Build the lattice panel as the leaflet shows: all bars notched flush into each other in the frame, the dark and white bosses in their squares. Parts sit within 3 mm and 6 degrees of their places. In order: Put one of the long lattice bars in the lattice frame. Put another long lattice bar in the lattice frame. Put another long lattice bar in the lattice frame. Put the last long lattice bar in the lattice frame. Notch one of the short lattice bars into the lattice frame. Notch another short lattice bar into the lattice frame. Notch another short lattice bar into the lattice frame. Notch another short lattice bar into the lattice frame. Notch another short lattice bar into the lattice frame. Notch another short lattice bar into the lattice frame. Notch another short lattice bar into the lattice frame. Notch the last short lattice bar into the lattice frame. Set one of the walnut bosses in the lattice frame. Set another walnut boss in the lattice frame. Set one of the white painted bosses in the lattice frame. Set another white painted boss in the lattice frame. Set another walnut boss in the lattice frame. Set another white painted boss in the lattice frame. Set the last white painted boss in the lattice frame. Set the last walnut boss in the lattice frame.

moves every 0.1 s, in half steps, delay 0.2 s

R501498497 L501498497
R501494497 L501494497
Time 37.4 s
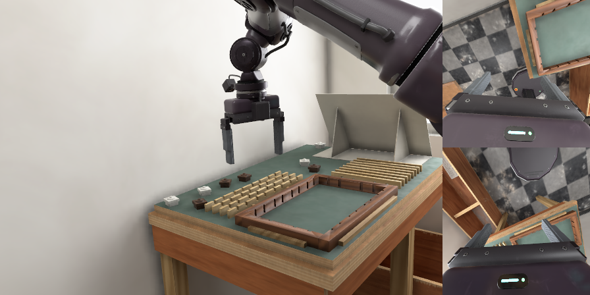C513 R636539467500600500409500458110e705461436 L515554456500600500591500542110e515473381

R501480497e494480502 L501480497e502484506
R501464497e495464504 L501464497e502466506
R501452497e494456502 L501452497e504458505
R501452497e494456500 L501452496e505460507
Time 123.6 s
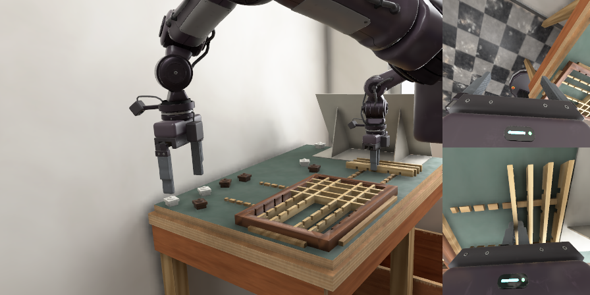C513 R630605585500600500568500573007e685500549 L478560439500600500541500591110e512471376

R461460457496500501500
R443470442
R430478430497500503500
R427486422495500504500
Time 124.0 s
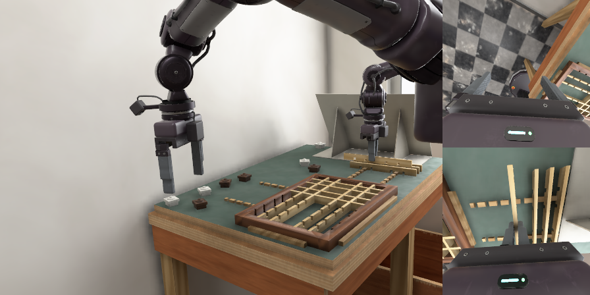C513 R626596581499600499568501573007e687498548 L478560439500600500541500591110e512471376

R427490422495500504500
R428492424495500504500
R426492425496500506500
R425494423496500506500e438494516
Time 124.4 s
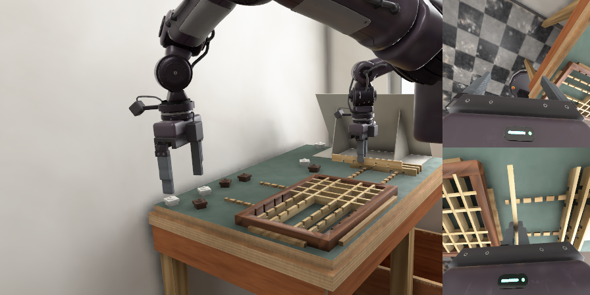C513 R610593565497600496568505573007e680498551 L478560439501600500541500591110e512471376

R427498422495500504500e431492516
R428500424495500504500
R426500425495500504500
R426502425496500506500
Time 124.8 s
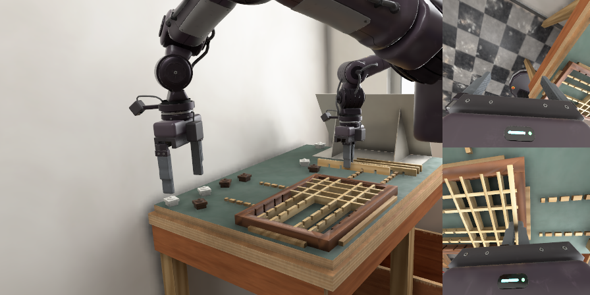C513 R593592548494600493568509573007e667496554 L478560439500600500541500591110e512471376

R428504424
R428506424495498504500
R429510426495500504500e414510493
R429514428496500506500e415510488
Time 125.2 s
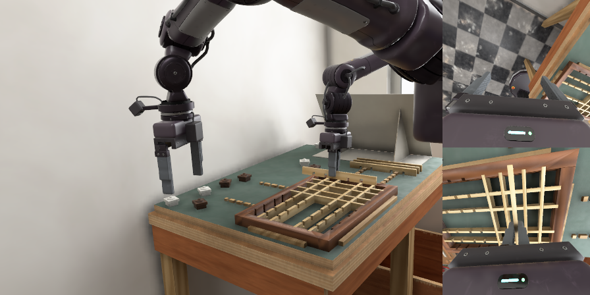C513 R577593531491599490568513573007e650498556 L478560439500600500541500591110e512471375

R435518432
R455522450497500503500
R472522470
R489514487499500503500
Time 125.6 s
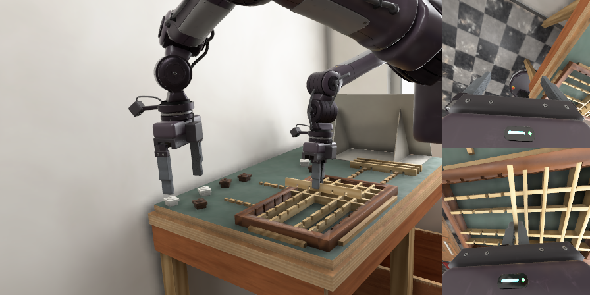C513 R561596515488599487567517572007e632501553 L478560439501600500541500591110e512471375

hold
hold
hold
hold
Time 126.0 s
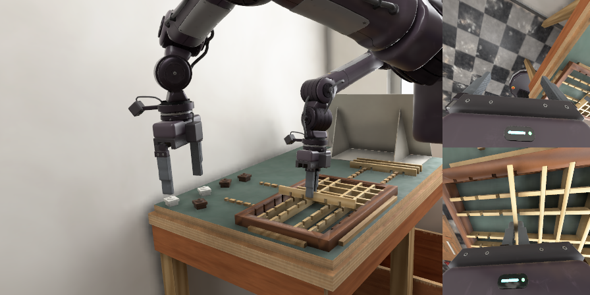C513 R557599511487598486567519572007e628504551 L478560439501600500541500591110e512471375

hold
hold
R505500502
hold
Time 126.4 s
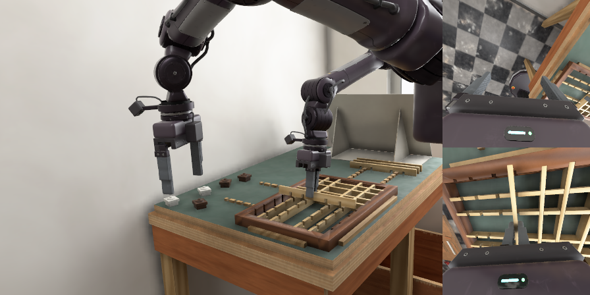C513 R557599511487598486567519572007e628504551 L478560439501600500541500591110e512471375

hold
R502498499
hold
R502502499
R504508499
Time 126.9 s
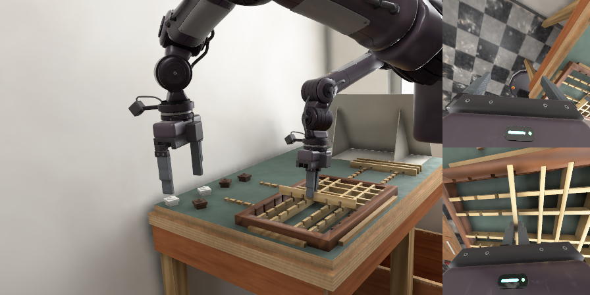C513 R557599511487598486567519572007e628504551 L478560439501600500541500591110e512471375

R506510498
R508506497
R510502498
R508502505501500497500
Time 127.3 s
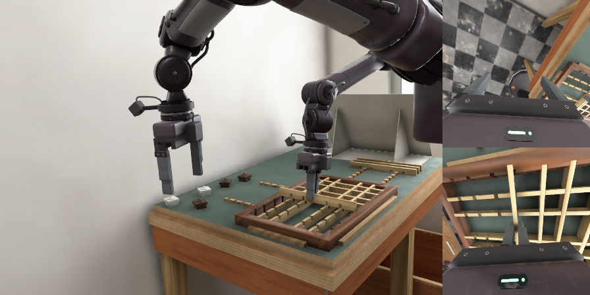C513 R557601511487598486567519572007e628505551 L478560439501600500541500591110e512471375

R505504507508500493500
R499504503515500488500
R498506501518500485500
R501506497516500486500
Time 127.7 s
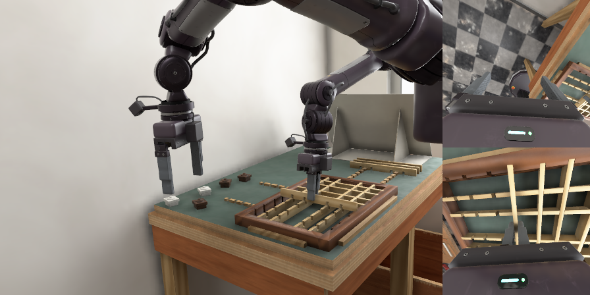C513 R558602511491599490567514573007e626505550 L478560439501600500541500591110e512471375

R502504499511500490500
hold
hold
hold
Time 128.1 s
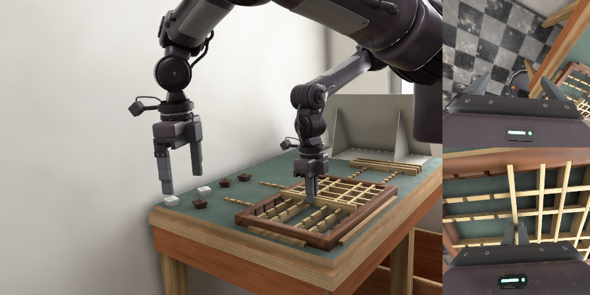C513 R557603511500600500568500573007e616504545 L478560439501600500541500591110e512471375

R502508499
R502516499
R502518499
R502516499
